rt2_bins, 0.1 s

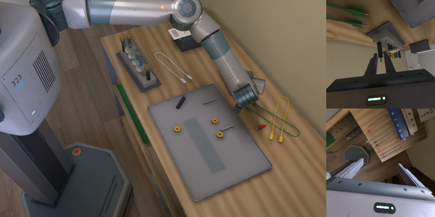R 332 -502 1227, 0 0 -100, 0 -100 0, 128. L 735 445 878, 1 87 -50, -100 1 0, 23. Base. Camera 644 -458 1789, -17 57 -80, 97 26 -2

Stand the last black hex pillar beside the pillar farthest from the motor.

0 128 128 128 128 128 128 0 128 128 136 128 128 128 209 128 128 128
